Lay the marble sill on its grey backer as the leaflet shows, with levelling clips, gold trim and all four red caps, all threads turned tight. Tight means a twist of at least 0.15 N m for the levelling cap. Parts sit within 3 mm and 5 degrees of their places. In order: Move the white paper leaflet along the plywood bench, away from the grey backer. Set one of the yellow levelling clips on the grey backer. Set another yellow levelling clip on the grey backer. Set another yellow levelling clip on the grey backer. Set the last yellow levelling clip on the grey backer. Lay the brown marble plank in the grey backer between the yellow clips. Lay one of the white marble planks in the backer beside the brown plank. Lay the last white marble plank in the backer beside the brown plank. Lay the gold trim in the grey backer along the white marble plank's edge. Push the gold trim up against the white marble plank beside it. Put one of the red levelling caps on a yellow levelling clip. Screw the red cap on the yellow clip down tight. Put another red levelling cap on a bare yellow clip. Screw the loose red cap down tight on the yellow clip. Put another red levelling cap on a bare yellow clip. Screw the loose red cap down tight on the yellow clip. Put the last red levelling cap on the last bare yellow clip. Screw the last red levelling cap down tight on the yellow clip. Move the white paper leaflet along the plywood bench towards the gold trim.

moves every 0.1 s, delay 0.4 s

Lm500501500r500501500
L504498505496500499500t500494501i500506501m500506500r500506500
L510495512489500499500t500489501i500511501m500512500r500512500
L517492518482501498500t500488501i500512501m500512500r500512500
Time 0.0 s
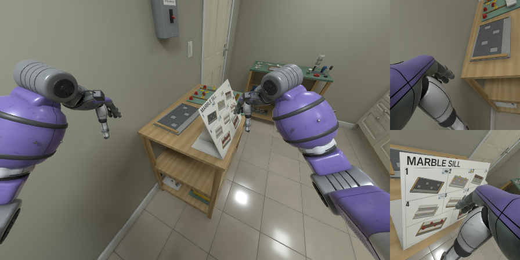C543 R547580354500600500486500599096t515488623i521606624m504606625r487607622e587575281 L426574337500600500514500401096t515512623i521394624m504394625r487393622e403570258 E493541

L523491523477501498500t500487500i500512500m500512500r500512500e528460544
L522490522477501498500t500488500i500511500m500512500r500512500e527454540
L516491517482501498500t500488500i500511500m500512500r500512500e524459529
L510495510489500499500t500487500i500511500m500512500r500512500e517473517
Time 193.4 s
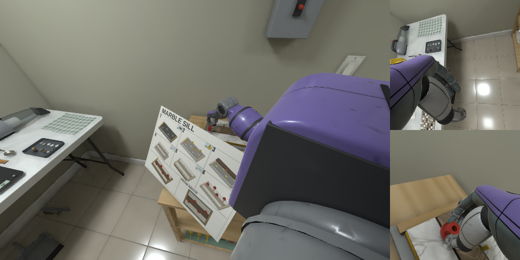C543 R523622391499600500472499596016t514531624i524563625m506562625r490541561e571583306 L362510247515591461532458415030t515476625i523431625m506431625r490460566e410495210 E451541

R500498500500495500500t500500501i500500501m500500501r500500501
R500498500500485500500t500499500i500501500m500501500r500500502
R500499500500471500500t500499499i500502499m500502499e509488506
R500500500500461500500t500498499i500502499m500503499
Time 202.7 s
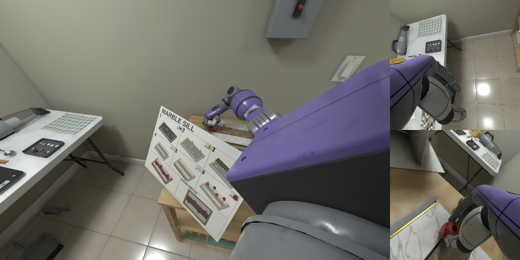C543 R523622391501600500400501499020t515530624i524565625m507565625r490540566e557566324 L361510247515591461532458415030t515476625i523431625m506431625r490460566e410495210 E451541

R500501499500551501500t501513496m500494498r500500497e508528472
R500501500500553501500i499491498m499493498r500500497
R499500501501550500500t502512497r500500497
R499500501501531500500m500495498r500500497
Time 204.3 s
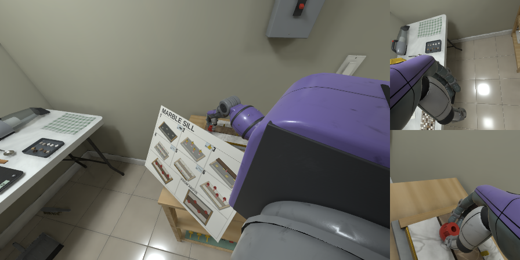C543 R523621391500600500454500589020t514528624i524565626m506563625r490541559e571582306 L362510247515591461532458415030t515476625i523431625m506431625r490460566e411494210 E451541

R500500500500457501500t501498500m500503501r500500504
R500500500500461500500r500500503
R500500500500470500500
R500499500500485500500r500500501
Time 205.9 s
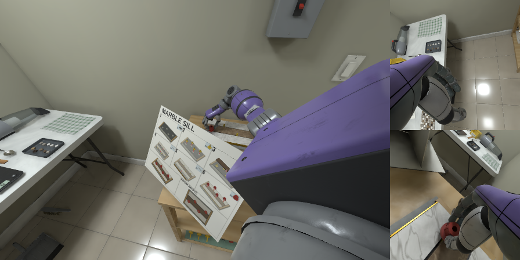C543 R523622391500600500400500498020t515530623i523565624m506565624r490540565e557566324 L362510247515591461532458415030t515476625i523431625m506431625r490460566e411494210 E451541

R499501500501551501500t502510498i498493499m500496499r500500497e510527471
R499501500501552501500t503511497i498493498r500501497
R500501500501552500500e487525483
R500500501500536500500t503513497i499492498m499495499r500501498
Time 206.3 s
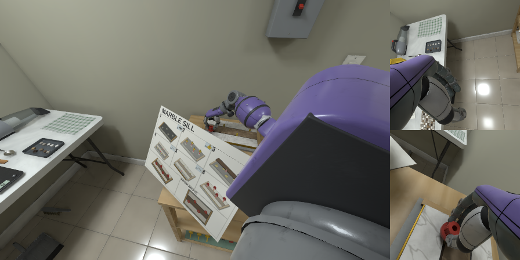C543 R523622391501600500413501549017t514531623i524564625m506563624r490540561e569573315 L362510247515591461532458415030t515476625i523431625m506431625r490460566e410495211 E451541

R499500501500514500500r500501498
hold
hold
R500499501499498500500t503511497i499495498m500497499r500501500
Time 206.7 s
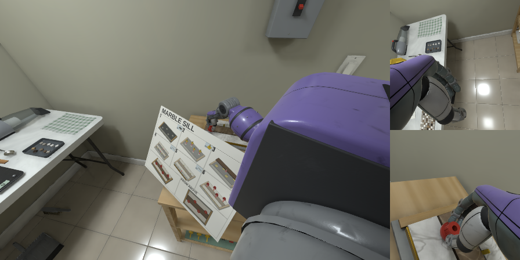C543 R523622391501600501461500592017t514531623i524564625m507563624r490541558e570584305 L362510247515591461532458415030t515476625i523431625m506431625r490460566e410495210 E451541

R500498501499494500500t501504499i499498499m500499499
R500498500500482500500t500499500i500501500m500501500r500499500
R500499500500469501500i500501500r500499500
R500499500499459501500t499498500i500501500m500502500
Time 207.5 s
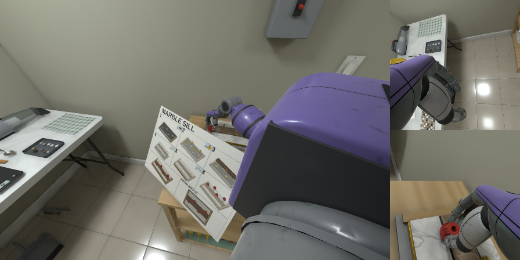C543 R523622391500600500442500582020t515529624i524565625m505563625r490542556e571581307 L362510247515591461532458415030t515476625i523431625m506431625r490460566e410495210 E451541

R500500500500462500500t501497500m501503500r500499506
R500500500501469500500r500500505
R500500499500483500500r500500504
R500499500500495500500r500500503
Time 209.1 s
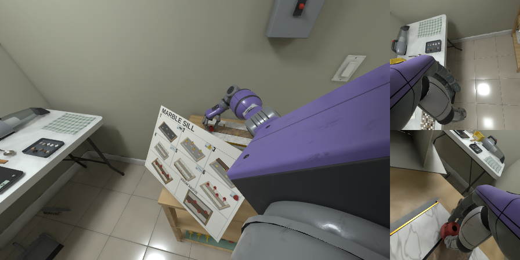C543 R523622391500600500400500494023t515528624i524566625m507566625r490540566e555565325 L362510247515591461532458415030t515476625i523431625m506431625r490460566e411494210 E451541

R500502499500548501500t501509498i499496499m500498499r500500498e525523468
R499502499500550501500t501514496i499493498m499495498r500500497e508529470
R500501500500553500500t501513496i499493498m499494498r500500497
R500501500500552500500t502513496i499492498m499493498r500500497e488525483
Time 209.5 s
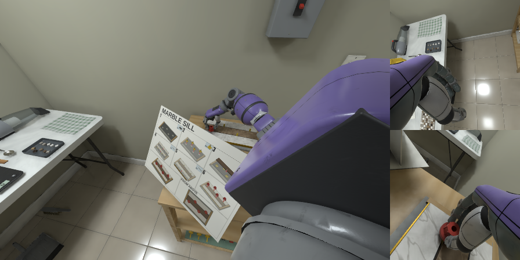C543 R523622392501600500405501530021t515528625i524565626m507563625r490540566e565570319 L362510247515591461532458415030t515476625i523431625m506431625r490460566e411494211 E451541

R500501501501536500500m500494498r500500497
R500500501501517500500r500500497
Rr500500497
hold
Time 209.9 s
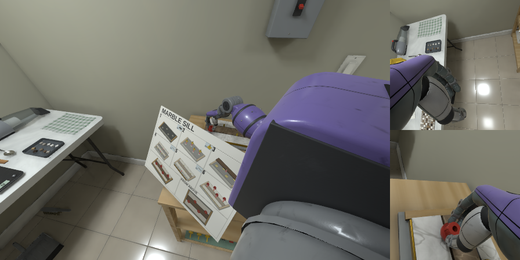C543 R523622391500600500451501587017t514531624i524563626m506562625r490540563e571581307 L362510247515591461532458415030t515476625i523431625m506431625r490460566e411495210 E451541

Rt502512497i499494498m500496499r500500498
R500499500499498500500t501505499i500497499m500498499r500501500
R500498500499495500500t500499500i500501500m500501500r500500501
R500498500500484500500t500499500i500501500
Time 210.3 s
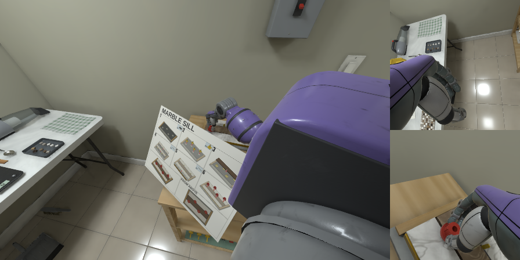C543 R523622391500600501473499596017t514530624i524563626m506561625r490540559e568586304 L362510247515591461532458415030t515476625i523431625m506431625r490460566e411494210 E451541

R500498500500471500500t500498500i500502500m500502500
R501499500499461500500t500498500i500502500m500502500
R501500500499455500500t500496500i500505500m500505500r500500501
R500500501500452501500t500494500i500507500m500508500r500500503e489481523
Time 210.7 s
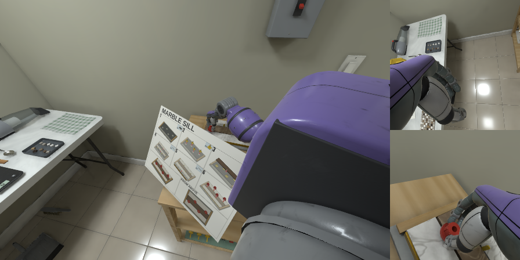C543 R522622391500600500467500594019t514529624i524564626m506563625r490541559e568585305 L362510247515591461532458415030t515476625i523431625m506431625r490460566e411494210 E451541

R500500501500451501500r500500505
R499500500500456501500
R500500500500461500500r500500503
R500500500500466500500t501500500r500500502
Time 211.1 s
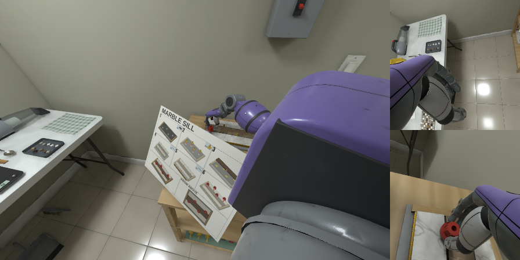C543 R523622391501600499420501560026t514526624i524567626m506566625r490540560e572577310 L362510247515591461532458415030t515476625i523431625m506431625r490460566e411494211 E451541

R500499500500479500500i499500500
hold
hold
hold
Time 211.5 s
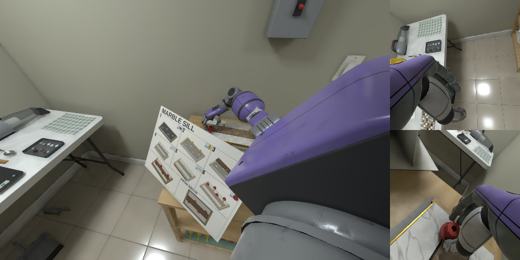C543 R523622391500600500400500501035t514522624i524572626m506572625r490540565e560569322 L362510247515591461532458415030t515476625i523431625m506431625r490460566e410495210 E451541

R500501500501501500500t500502500i500496500m500498500
R500502500501502500500t500508500i500491500m500492500
R501502500500504500500t500511500m500489500
R501501500500507500500i500494499m500494500
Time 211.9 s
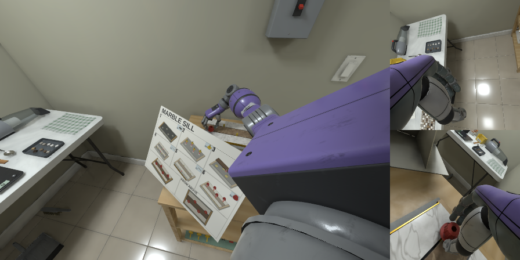C543 R522622391500600500401500489035t515522624i523572626m506572625r490540566e553564327 L362510247515591461532458415030t515476625i523431625m506431625r490460566e410495210 E451541

R500501500500512500500t500503500i500495499m500495500
R500501500500519500500t500502499i500497499m500500499
R501501500500532500500t501507498i499495499m500497499r500500498
R501502500500545500500t502514496i499493498m500495498r500500497
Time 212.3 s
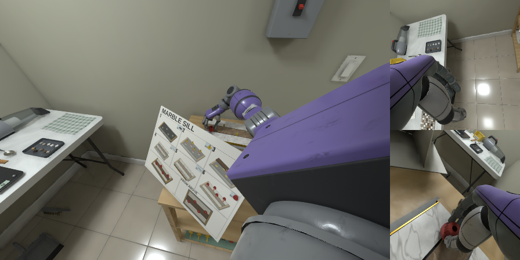C543 R523622391500600500400500493019t515529624i523564626m506564625r490540566e555565325 L362510247515591461532458415030t515476625i523431625m506431625r490460566e410495210 E451541

R500501499500551500500e526525466
R500501499501552500500t502514496i499491498m500494498r500500497e509530469
R500501500501554500500t503513496r500500497
R500501500501552501500
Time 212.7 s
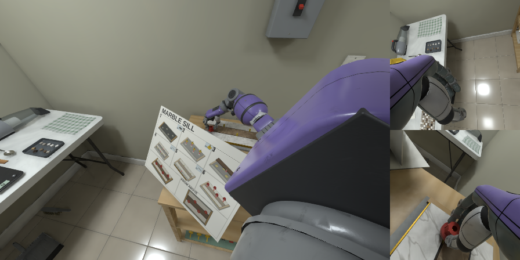C543 R523622391501600500405501530018t514530624i524563626m506563625r490540565e564571319 L362510247515591461532458415030t515476625i523431625m506431625r490460566e411495210 E451541

R500501501501535501500r500500497
hold
hold
Rt503514496r500501498
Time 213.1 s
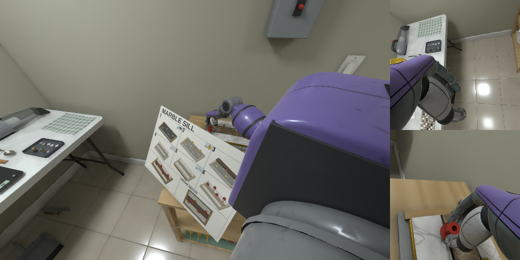C543 R523622391500600500453500588016t514531624i524563626m506562625r490540561e571582307 L362510247515591461532458415030t515476625i523431625m506431625r490460566e411495210 E451541

R500500500t503511497i499494498m500496499
R500499500499499499500t501504499i499498499m500499499r500500499
R500498500499495499500t500499500i500501500m500501500r500499501
R500498500500483500500t500499500i500501500
R500498500500470500500t500498500i500501500m500502500e510487507
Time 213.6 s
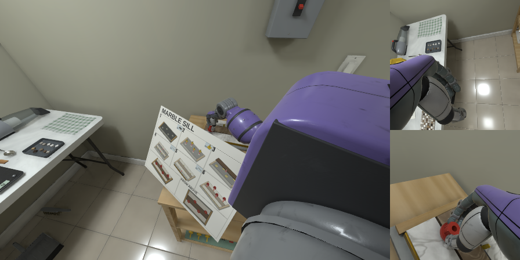C543 R523623391500600501472499596016t515530624i524562626m506561625r490541558e568586304 L362510247515591461532458415030t515476625i523431625m506431625r490460566e410495210 E451541

R500499500499460500500t500498500i500502500m500503500
R500500500499455500500t500495500i500506500m500505500r500500501
R501501501500453501500t500494500i500509499m500507500r500500504
R500500501500451501500i499506499r500500505
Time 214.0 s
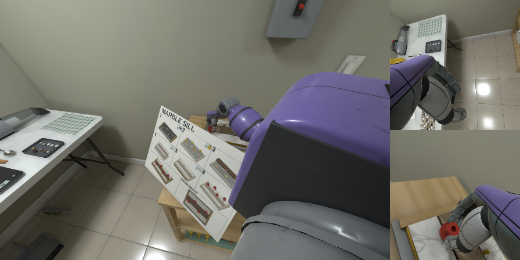C543 R523622391501600500461500592020t515529624i524564626m506563625r490540558e569584305 L362510247515591461532458415030t515476625i523431625m506431625r490460566e411495210 E451541

R500499500500456501500r500500505
R500499500500461500500r500500504
R500500500500468500500
R500499500500481500500m500501500
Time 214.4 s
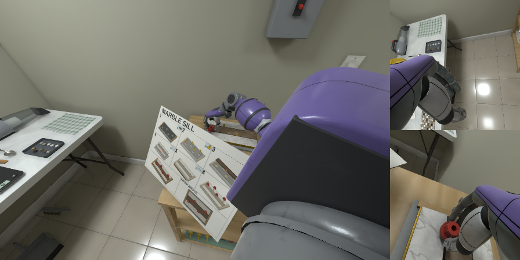C543 R523622391501600500414501551029t515524624i524570626m507568625r490540560e570575313 L362510247515591461532458415030t515476625i523431625m506431625r490460566e410495210 E451541

hold
hold
hold
R499501500500501500500t500504500i500498500m500497500
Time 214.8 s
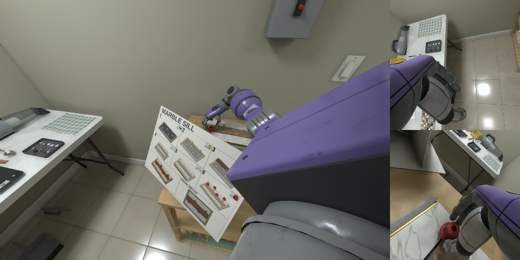C543 R523622391500600500400500495035t515522624i523572625m507571625r490540565e556566325 L362510247515591461532458415030t515476625i523431625m506431625r490460566e410495210 E451541

R499502500501502500500t500509500i500492500m500491500
R500502500501505500500t500511500i500490500m500489500
R501501500500507500500t500501500i500498500m500499500
R500501500500512500500t501504499i500499500m500499500r500500499
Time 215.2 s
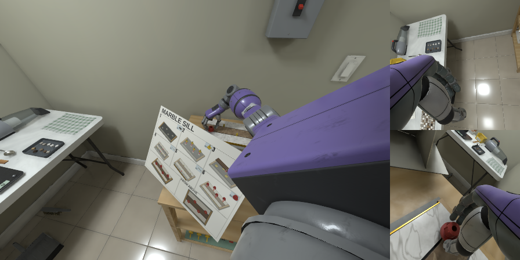C543 R523622391500600500401500490035t515522624i523572625m507572625r490540566e554564326 L362510247515591461532458415030t515476625i523431625m506431625r490460566e410495210 E451541

R500501500500519500500t501510497i500498499m499497498r500500497
R500501500500532500500t502515496i499494499m499493498e528520475
R500501500500544500500r500500497
R500501500500549500500i499494499r500500497
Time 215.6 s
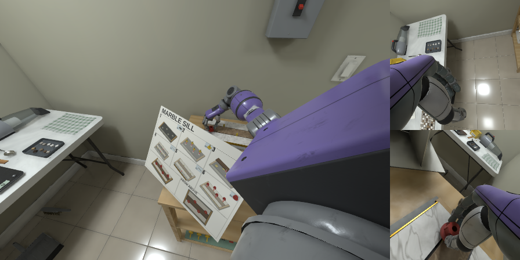C543 R522622391500600500400500496020t515529625i524565625m507564625r490540566e557566324 L362510247515591461532458415030t515476625i523431625m506431625r490460566e410495210 E451541

R499501500500552501500i499493498e518519473
R499501500501552501500r500500497
R499501500501552501500r500501497
R499500501501536500500
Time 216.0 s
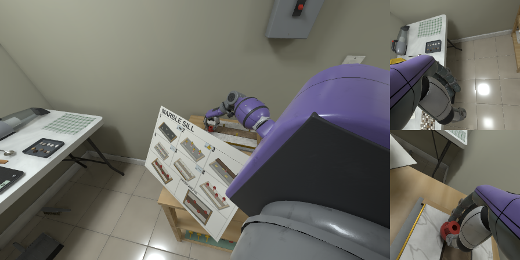C543 R523623391501600500413501549016t514532624i524565625m506562624r490540562e568574315 L361510247515591461532458415030t515476625i523431625m506431625r490460566e410495210 E451541

R499500501500514500500
Rr500501498
R500500501
Rt502510497i499495499m500497499
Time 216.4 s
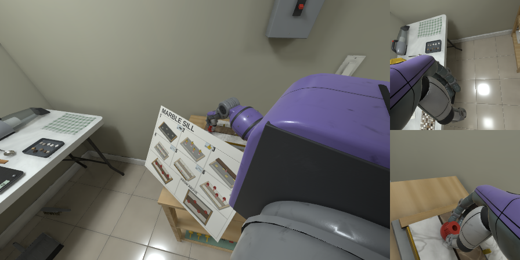C543 R523623391500600501467499595016t514532624i524564625m506562624r490541558e571582306 L362510247515591461532458415030t515476625i523431625m506431625r490460566e410495210 E451541

R500499501500498500500t501504499i500498499m500499499r500500501
R500498501499495500500t500499500i500501500m500501500r500499501
R500498500499483500500t500499500r500499501
R499499500500470500500t500499500i500502500m500502500e509486507
R500500500500459500500t500498500i500503500m500503500
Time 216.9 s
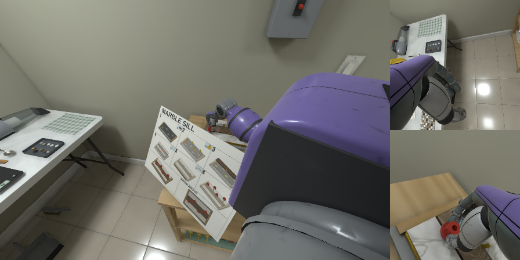C543 R523623391500600500473500596016t514532624i524564625m506562624r490542556e570584305 L362510247515591461532458415030t515476625i523431625m506431625r490460566e410495210 E451541

R500500500499454500500t500495500i500505500m500506500r500500501e499482518
R501500500500452500500t500492500m500507500r500499505
R500500500500451500500t501494500i500503500m500505501r500499506
R500499501500456501500t501497500r500499506
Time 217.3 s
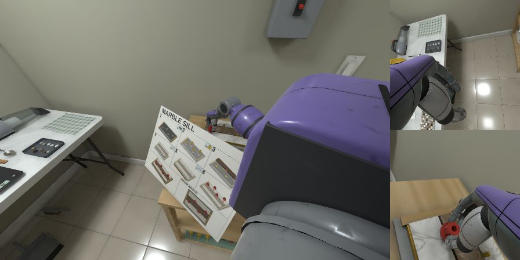C543 R522622391500600500450500587020t514529624i524566625m506564624r490541557e572580307 L362510247515591461532458415030t515476625i523431625m506431625r490460566e410495210 E451541

R500500501500461501500r500500504
R500500500500467500500m501500500
R500499499500481499500
hold
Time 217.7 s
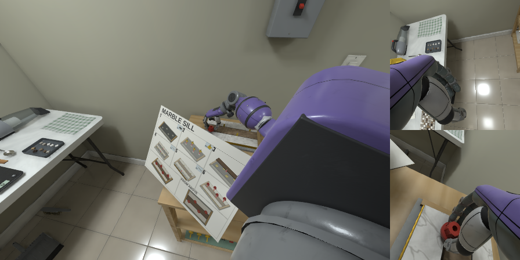C543 R523622391501600500406501534033t514522624i524571625m506571625r490540562e568572316 L362510247515591461532458415030t515476625i523431625m506431625r490460566e411494210 E451541

Rr500500501
R500500500500500500500
hold
hold
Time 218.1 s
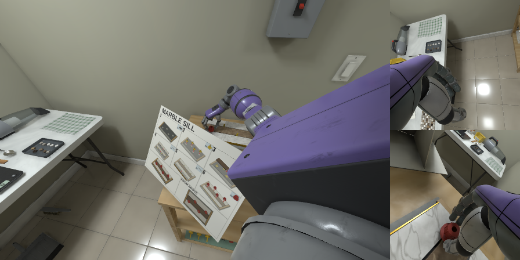C543 R523622391500600500400500491034t515522624i524571625m506571625r490540565e555564326 L362510247515591461532458415030t515476625i523431625m506431625r490460566e411494210 E451541

R500501501500501500500t500503500i500497500m500496500
R500502502500502501500t500509500i500492500m500491500
R500501501500504500500t500501500i500499500m499500500
R500500500501507500500t501506499i499498500m500498499r500500499
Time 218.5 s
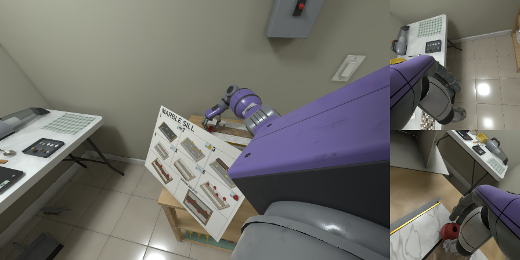C543 R523622391500600500401500489034t515522624i524571625m507571625r490540566e554564326 L362510247515591461532458415030t515476625i523431625m506431625r490460566e411494210 E451541

R500501500501512500500t500502500i500497500m500496500
R500501500500519500500i500496500m500496500r500501500
R500501500500531500500t500497500i500496500m500496500r500500501
R500502500500542500500t500499500m500499500
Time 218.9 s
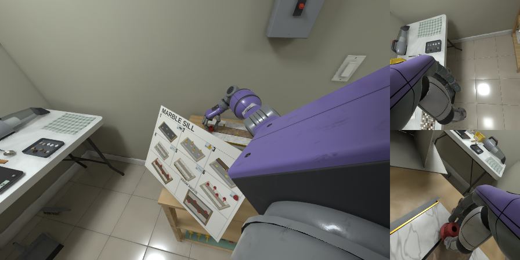C543 R522622391500600500400500492024t515527624i524566625m506566625r490540566e555564326 L362510247515591461532458415030t515476625i523431625m506431625r490460566e411494210 E451541

R500502499500549501500t501505499m500498499r500500499e525523468
R500502499500552501500t501512498i499497499m500496499r500500497e512527470
R501502500500552500500t501515496i499495498m499494498
R500501500500551500500t501513497r500500497e491523484
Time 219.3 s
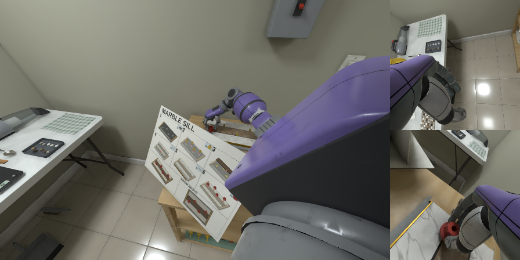C543 R523622392501600500402501521021t515528624i524564625m506563625r490540566e565570319 L362510247515591461532458415030t515476625i523431625m506431625r490460566e411494210 E451541

R500501501501537500500i499493498m499493498r500500497
R500500501501516500500m500493498r500500497
R500500501500504500500r500500497
Rr500500497
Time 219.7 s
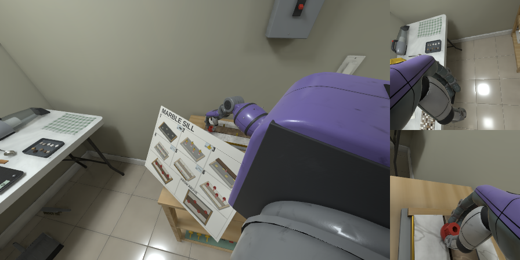C543 R522623391500600500443500582018t515530624i523563625m506563625r490540564e572580308 L362510247515591461532458415030t515476625i523431625m506431625r490460566e410495211 E451541

Rt501512497i499496499m500495498
R500500500500499499500t501505498i500498499m500498499r500501500
R500498500499496499500t500499500i500501500m500501500r500500502
R500498500499486500500i500501500m500501500
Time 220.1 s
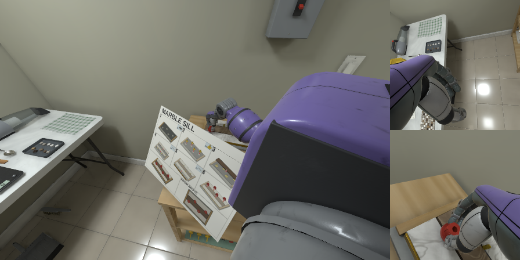C543 R522623391500600501473499596017t515530624i523562625m506562625r490540561e569584305 L362510247515591461532458415030t515476625i523431625m506431625r490460566e411495210 E451541

R500499500499472500500t500499500i500502500m500502500
R501499500500461500500t500498500i500502500m500502500
R501500500500455501500t500496500i500504500m500504500
R500500500499453501500t500494500i500507500m500507500r500500503e489483522
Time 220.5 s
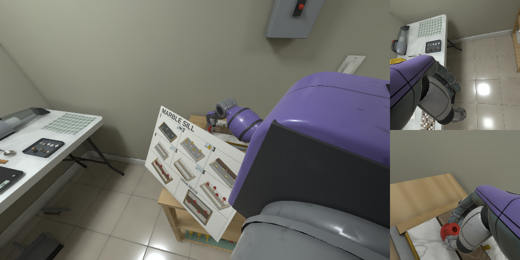C543 R522623391501600500470500595019t515529624i524562625m506562625r490541559e569584305 L362510247515591461532458415030t515476625i523431625m506431625r490460566e411495210 E451541

R500500501500451501500t500496500r500500504
R499499501500455501500m500504500r500500504
R500499500500462500500m500502500
R500500500500466500500i500501500r500500502
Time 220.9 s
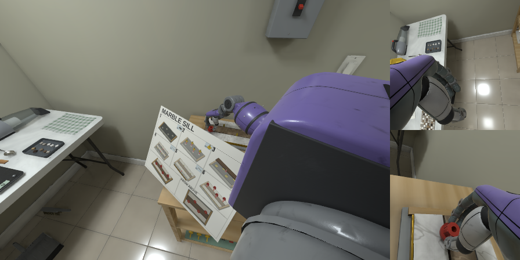C543 R522623391501600500427501568024t515526624i523565625m506565625r490540560e573576310 L362510247515591461532458415030t515476625i523431625m506431625r490460566e410495210 E451541

R500500500500478500500
R500499500
hold
R501500500500500500500
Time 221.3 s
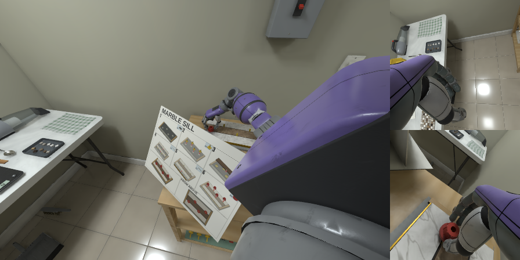C543 R522622392500600499400500509034t515522624i524571625m506571625r490540565e561568322 L362510247515591461532458415030t515476625i523431625m506431625r490460566e410495210 E451541

hold
hold
R499501500501501499500t500502500i500499500m500498500
R499502499501502499500t500507500i500494500m500493500
